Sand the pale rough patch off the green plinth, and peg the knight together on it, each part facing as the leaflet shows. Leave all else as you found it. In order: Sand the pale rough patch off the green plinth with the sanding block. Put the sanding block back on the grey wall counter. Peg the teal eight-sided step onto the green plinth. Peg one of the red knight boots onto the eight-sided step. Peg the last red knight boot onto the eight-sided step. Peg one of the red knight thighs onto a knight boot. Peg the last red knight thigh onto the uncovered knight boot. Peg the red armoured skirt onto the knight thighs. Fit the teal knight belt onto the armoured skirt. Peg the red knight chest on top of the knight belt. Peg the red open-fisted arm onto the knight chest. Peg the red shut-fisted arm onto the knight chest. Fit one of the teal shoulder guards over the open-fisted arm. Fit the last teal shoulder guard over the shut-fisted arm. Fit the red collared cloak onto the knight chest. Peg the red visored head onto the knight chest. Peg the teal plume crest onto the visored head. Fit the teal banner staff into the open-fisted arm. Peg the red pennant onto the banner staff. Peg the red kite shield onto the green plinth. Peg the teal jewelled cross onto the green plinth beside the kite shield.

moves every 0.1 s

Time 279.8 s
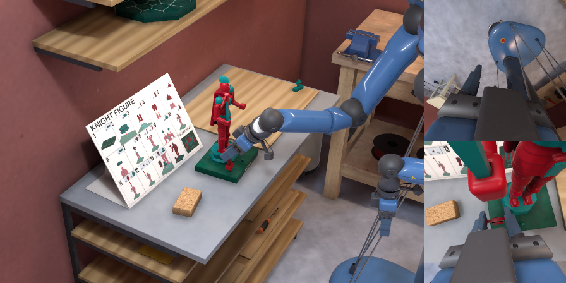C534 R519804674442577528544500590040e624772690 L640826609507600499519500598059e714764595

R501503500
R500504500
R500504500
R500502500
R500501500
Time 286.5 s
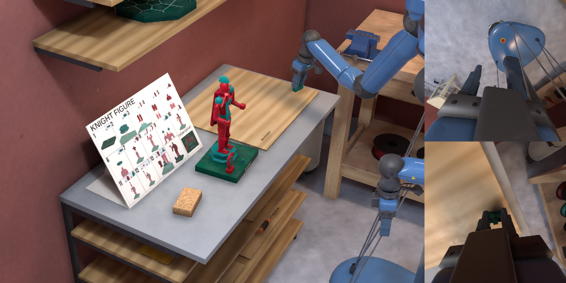C534 R596820821486598515573500568027e648778748 L640825609507600499519500598059e714764595

hold
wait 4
R500490500
R499480497
R494481481500499500500
R488488464500497500500
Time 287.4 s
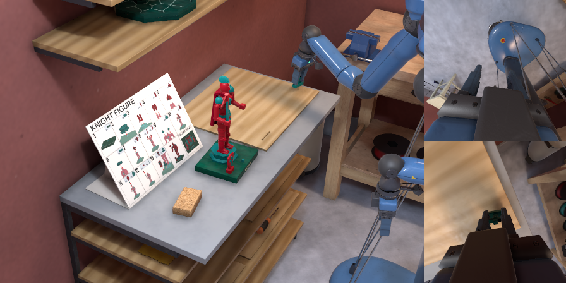C534 R595814818486598515573500568027e648779747 L640825609507600499519500598059e714764595

R484494455500497500500
R483496452500497500500
R483498451500496500500
R482499452499496500500
R483498452499497500500
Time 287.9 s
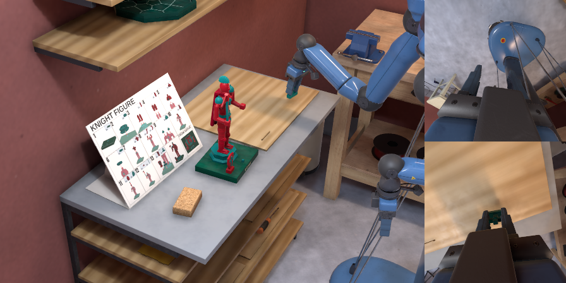C534 R585812791485598514568499573027e649783733 L640826609507600499519500598059e714764595

R483498452499497500500
R483498452500497500500
R483498452500497500500
R482498452499496501500
R483498452499496501500
